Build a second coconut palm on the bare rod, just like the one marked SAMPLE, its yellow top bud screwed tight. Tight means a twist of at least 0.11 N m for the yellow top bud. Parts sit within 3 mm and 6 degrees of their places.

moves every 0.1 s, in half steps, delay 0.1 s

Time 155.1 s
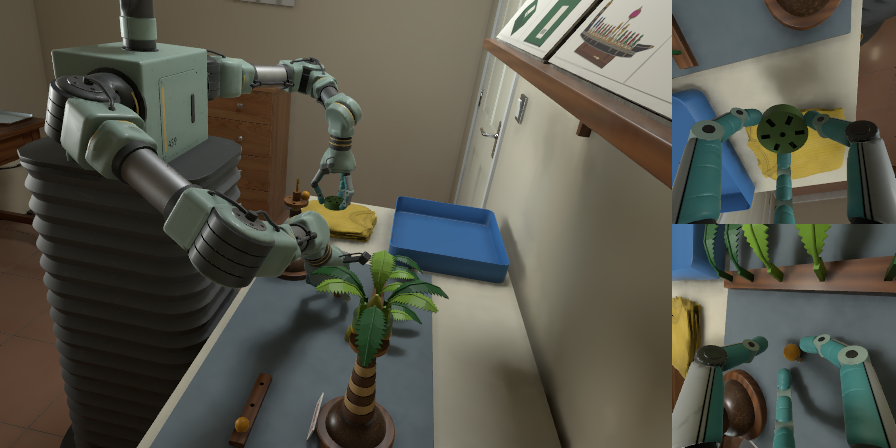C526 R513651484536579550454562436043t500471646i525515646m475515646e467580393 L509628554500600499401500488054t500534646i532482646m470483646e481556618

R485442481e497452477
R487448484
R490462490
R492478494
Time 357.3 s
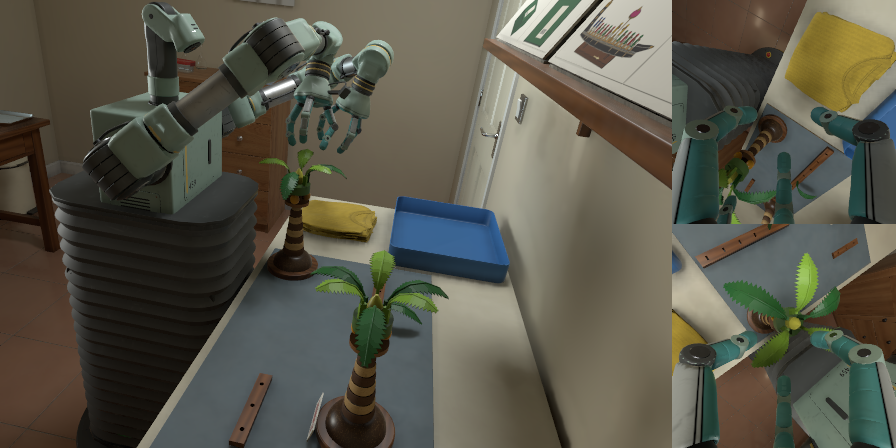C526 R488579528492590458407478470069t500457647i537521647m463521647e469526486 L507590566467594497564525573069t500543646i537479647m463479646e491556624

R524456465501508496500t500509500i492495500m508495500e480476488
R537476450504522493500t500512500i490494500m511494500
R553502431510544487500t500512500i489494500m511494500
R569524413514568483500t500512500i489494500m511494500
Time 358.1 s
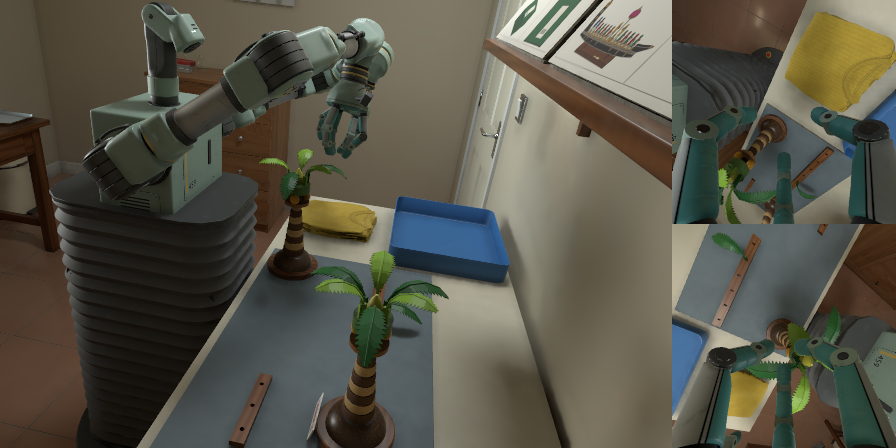C526 R507579505484596476404490526025t500480647i518511647m482510647e474529465 L507590566467594497564525573069t500543646i537479647m463479646e491556624

R564576393509584494500t500501499i499499499m502499499
R555590399507574499500t500505499i495497498m505497498e532596407
R545602406504564501500i496497499m504498499e527602415
R538612413504554501500i496498499
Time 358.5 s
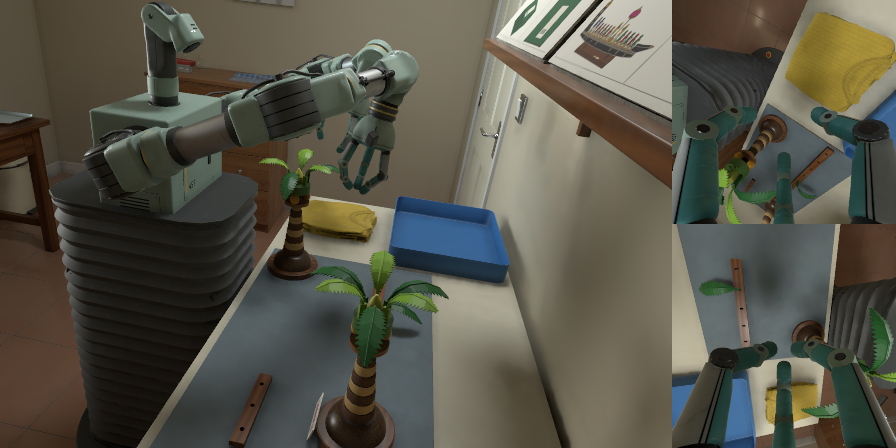C526 R519593487478597491428490569016t500483645i514508645m487508645e480544446 L507590566467594497564525573069t500543646i537479647m463479646e490556625

R529618418503548503500t500500502i501501502m499501502
R525622423503542503500t500499501i501501501m499500501
R522622425501540504500t500502499i498499499m503498499
R522622431501536504500t500499500i501500501m499500501
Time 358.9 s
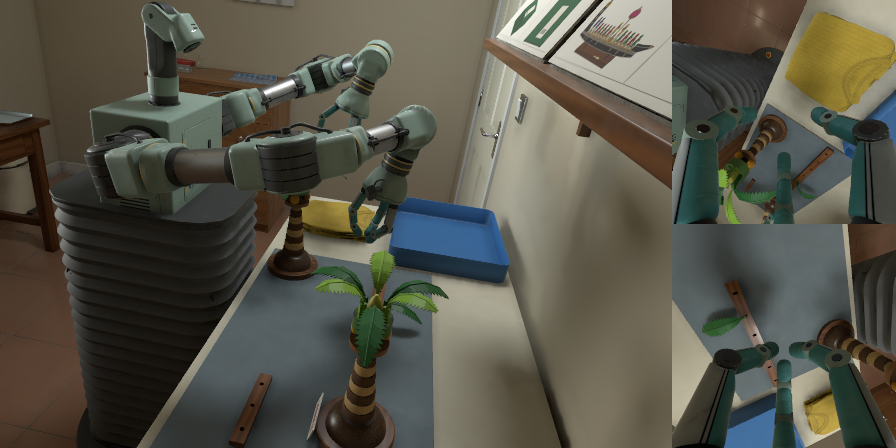C526 R525615473474597500452487587014t500484646i513508646m487507646e483562432 L507590566467594497564525573069t500543646i537479647m463479646e490556625

R521616444501528504500t500499501m498501501
R516604462501518501500
R512584480
R507560493
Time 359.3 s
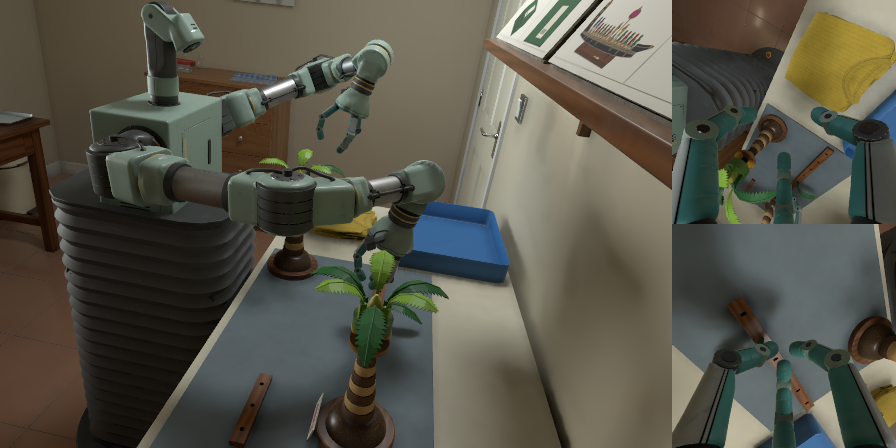C526 R529635464472596506467485593016t500484647i514508646m487508646e483577426 L507590566467594497564525573069t500543646i537479647m463479646e490556625

R503534500
R500514500
R497502500
hold
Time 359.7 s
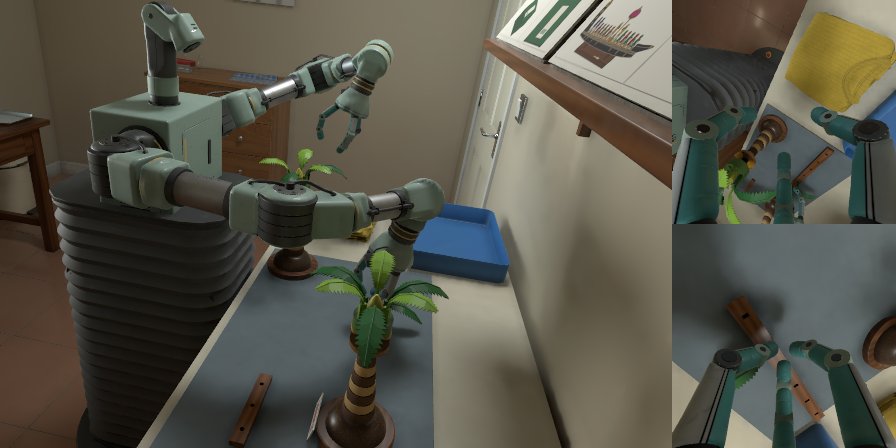C526 R530642464473596505468485593016t500484647i514508647m486508646e483582427 L507590566467594497564525573069t500543646i537479647m463479646e490556625

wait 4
R497496500
hold
hold
hold
R500506497500502500500
R503514494
R504520493499502499500
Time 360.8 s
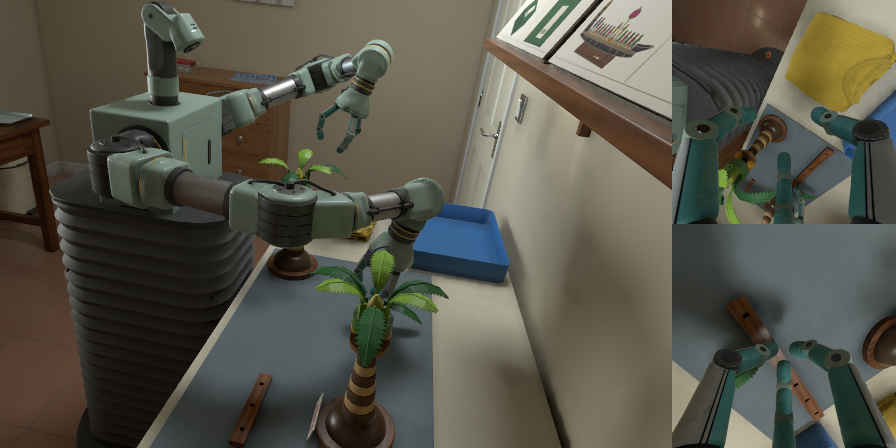C526 R530642464473596506468485593016t500484647i514508647m486508646e483582427 L507590566467594497564525573069t500543646i537479647m463479646e490556625

R506520494
R507518496
R510516496
R513512496500500500500
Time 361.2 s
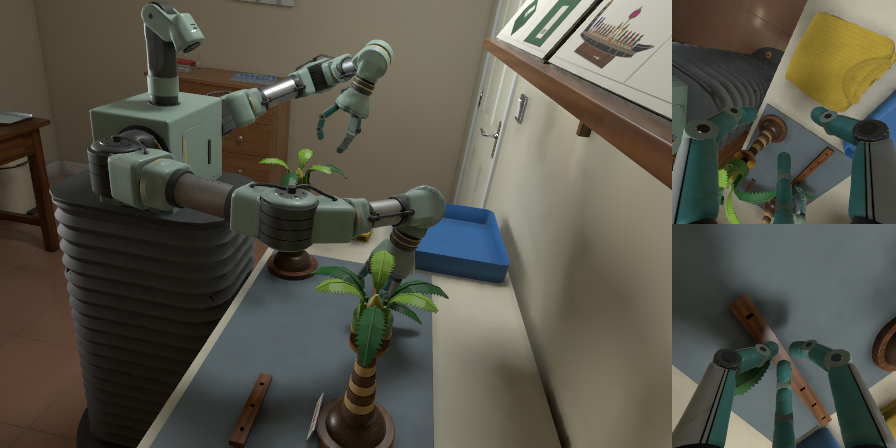C526 R531646463473596505468486594016t500484647i514508647m486508646e484584428 L507590566467594497564525573069t500543646i537479647m463479646e490556625

R514508497
R514506497
R511504497t500503500i497499500m503499500
R503502497t500504498i496498498m504498498
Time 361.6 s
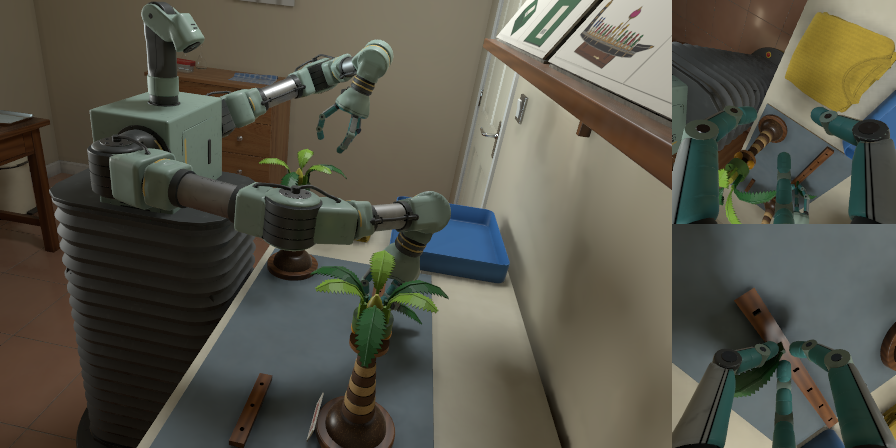C526 R534648463473596505469486594016t500484647i514508647m486508646e485585431 L507590566467594497564525573069t500543646i537479647m463479646e490556625

Rt500505498i494497497m506497497
R493498498t500505498i495497497m505496497
R493496498
R494494500i498499500
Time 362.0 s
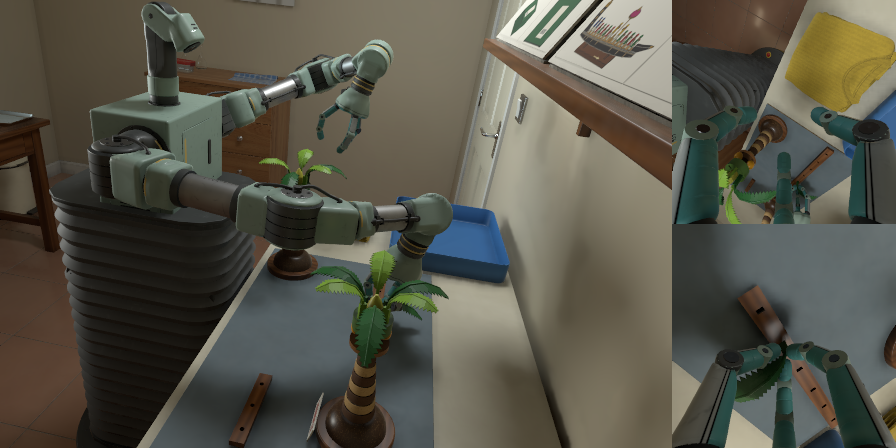C526 R535648462473596505469486594008t500487646i510506645m489507645e486586432 L507590566467594497564525573069t500543646i537479647m463479646e490556625

R494490500
R496486501
R496482499m504498499
R497480500
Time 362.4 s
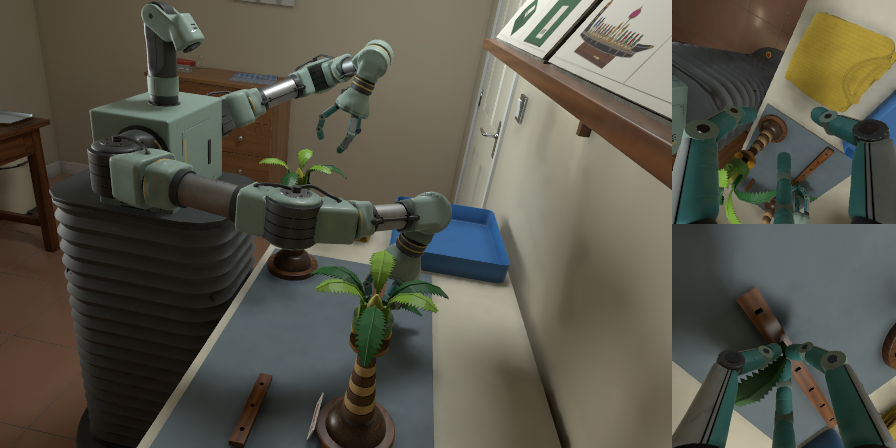C526 R534648463473596505469486594007t500488646i509506645m489506645e485585431 L507590566467594497564525573069t500543646i537479647m463479646e490556625

R496480499
R494480500
R493482498t500502499i497498498
R493486498i497498499
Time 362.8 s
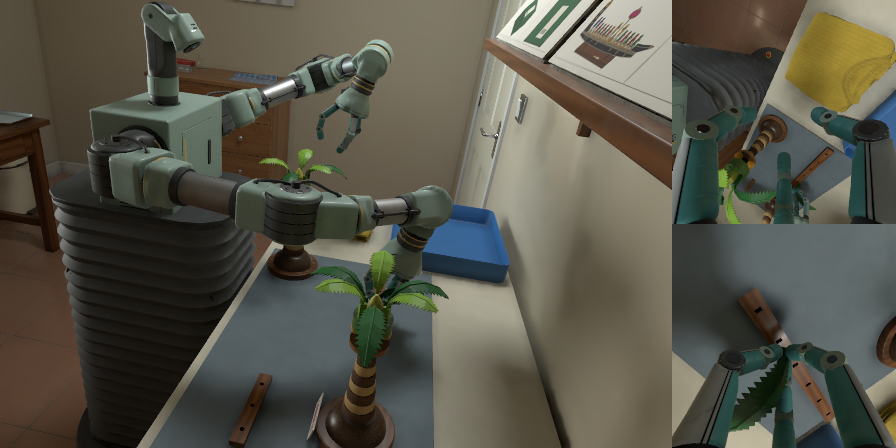C526 R534644463473596505468486594004t500490645i509505645m492505645e485583431 L507590566467594497564525573069t500543646i537479647m463479646e490556625

R494488500m502499499
R494490500
R496490499
Rt500502500
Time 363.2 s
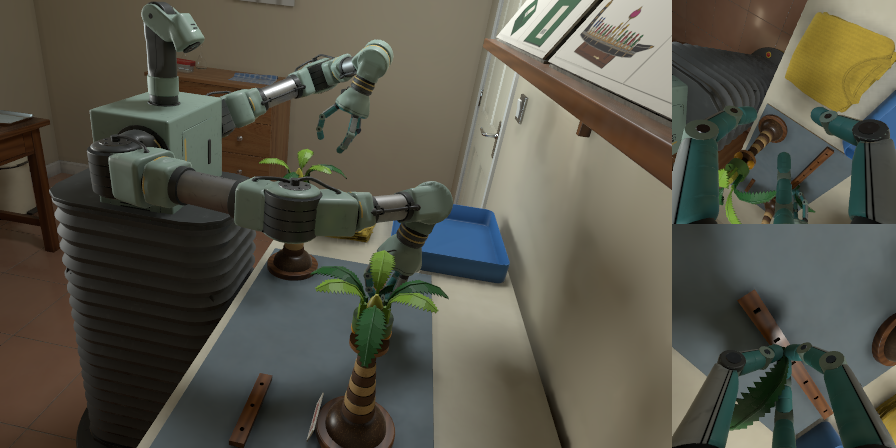C526 R534642463473596505468486594003t500490645i508505645m492505645e485582430 L507590566467594497564525573069t500543646i537479647m463479646e490556625

R496494499
hold
R497496500i497498498m503499499
Rt500502499
